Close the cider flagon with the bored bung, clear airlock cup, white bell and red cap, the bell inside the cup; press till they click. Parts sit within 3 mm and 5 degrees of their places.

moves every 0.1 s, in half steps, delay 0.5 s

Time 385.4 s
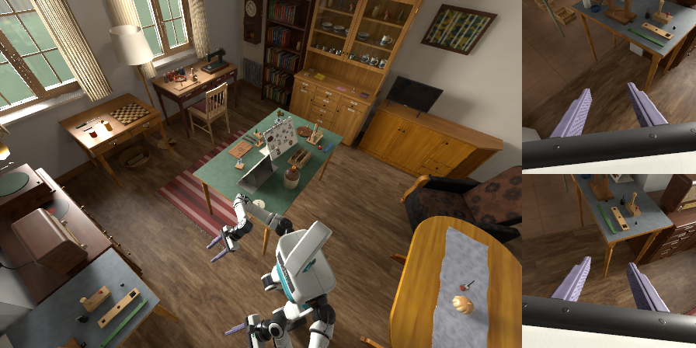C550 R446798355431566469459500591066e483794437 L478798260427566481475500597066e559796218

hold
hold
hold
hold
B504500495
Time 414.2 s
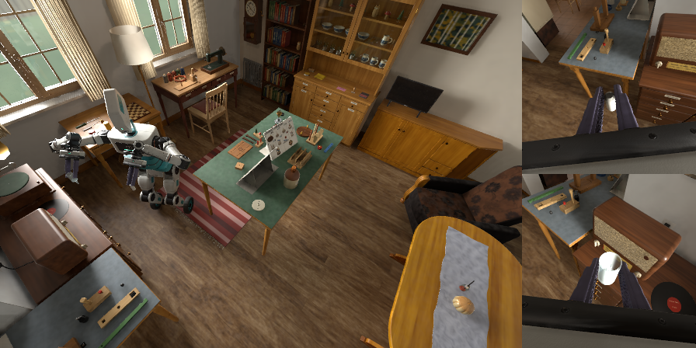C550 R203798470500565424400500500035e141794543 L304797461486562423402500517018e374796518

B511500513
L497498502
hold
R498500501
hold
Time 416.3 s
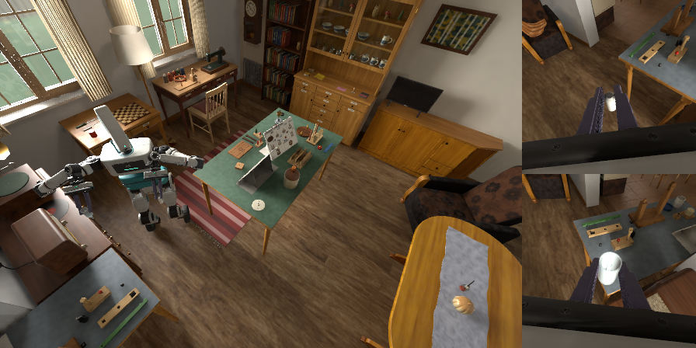C550 R262798407530565431408500460035e176794449 L358797439519562424403500476018e400796518

B555504567
B549503560
R497498502 B542502552
B534501542
B526500531
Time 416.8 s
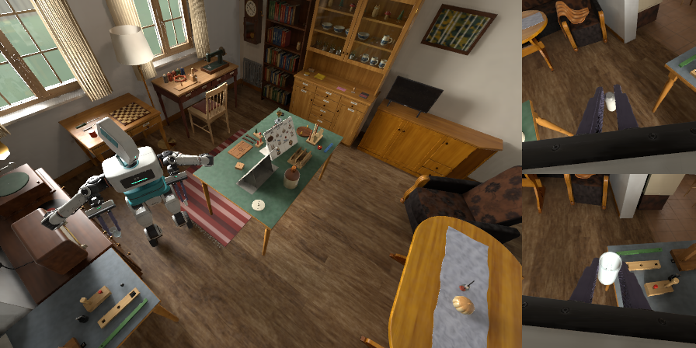C550 R317798379549565442423500436035e222795396 L399798437539562432414500450018e417796526

R496498501 L496498501 B516500519
B507500508
R496498501 L496498501 B503500502
L497498499 B506500501
B513500501
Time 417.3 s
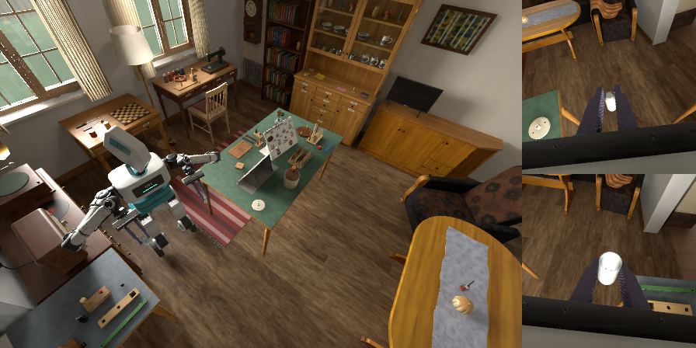C550 R359798371559566453438500422035e266795366 L428798444552562441425500434018e428796535

B520500502
B525500503
R500500500 B530500505
B535500505
B540500505
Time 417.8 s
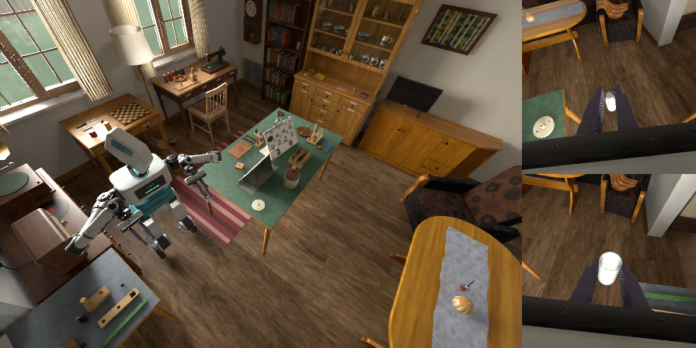C550 R364798369561565454440500420035e274795361 L431797444554562443427500432018e430796535

B544500506
B548501507
B552501507
B556500507
B559500508
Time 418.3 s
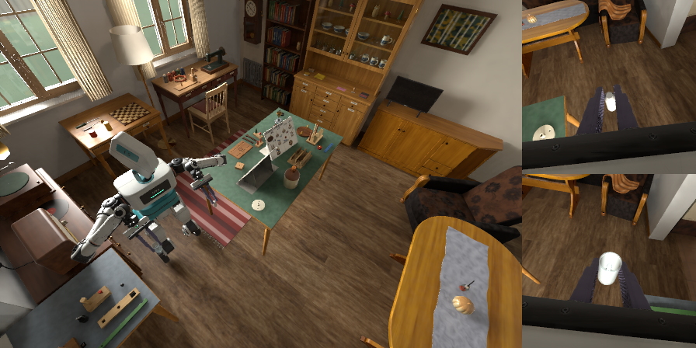C550 R380798358561565455441500419035e290795348 L446797434555562444428500430018e443796525

B563500508
B566501509
B568501509
B569501509
B571500509
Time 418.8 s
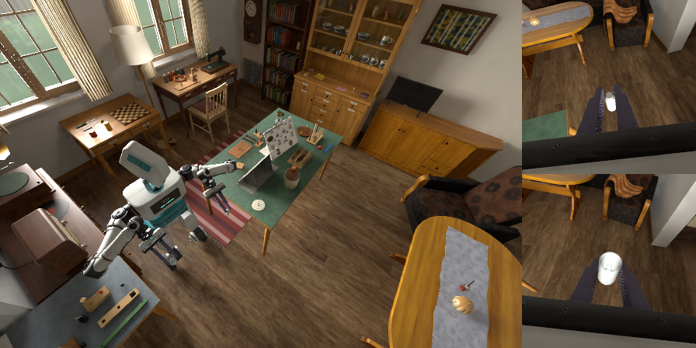C550 R403798343562565457443500418035e310795333 L467797420556562445430500429018e460796513

B572500510
B573501510
B574501510
B574501510
B573501510
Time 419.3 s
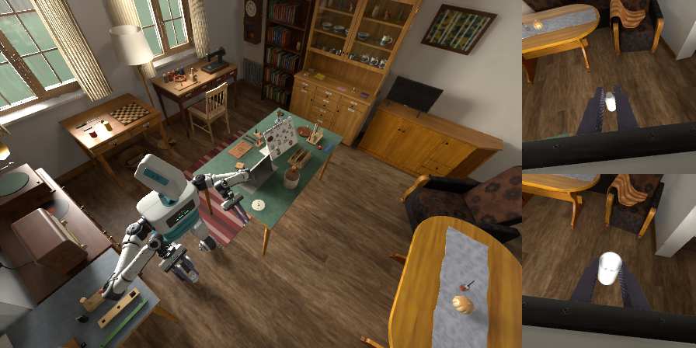C550 R436798322564565459446500416035e343795309 L497797402558562447432500426018e486796495

B572501510
B571500509
B570500509
B568500509
B565501509
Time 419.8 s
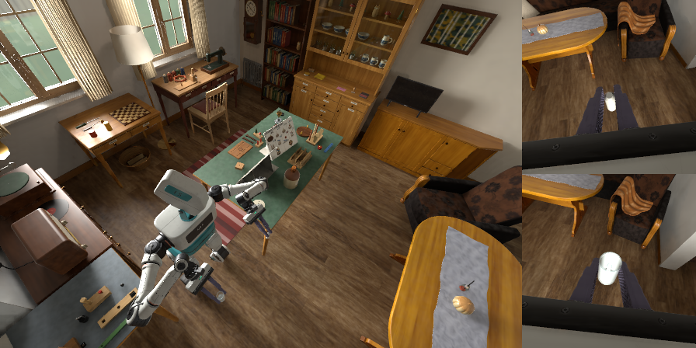C550 R473798301565565462449500414035e380795285 L531798383560562449435500424018e516796475

B561501508
B558500508
B555500507
B552500507
B547501506
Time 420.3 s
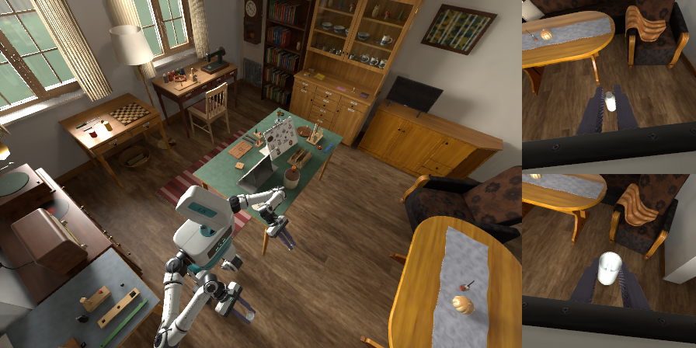C550 R508798282567565464452500412035e417795262 L563798366562562452438500422018e546796457

B543500506
B538500505
B533500504
B528500504
B523500503
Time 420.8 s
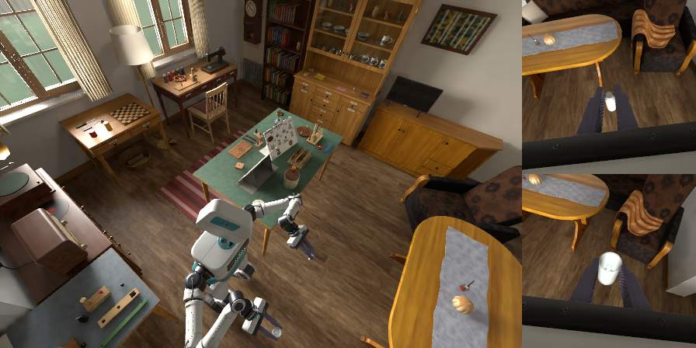C550 R537798268568565466455500411035e447795245 L590798353563562453440500420018e571796444

B518500502
B512500502
B507500501
B504500502
B507500508
